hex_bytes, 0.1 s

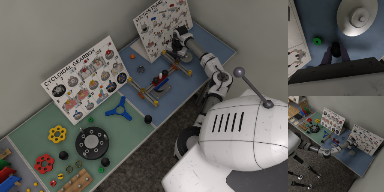R 193 1193 842, -6 99 -11, 91 1 -41, 26. Base. Camera 1227, 1 89 45, 100 -1 0

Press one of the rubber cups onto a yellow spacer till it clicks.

800800800800800800822800800800
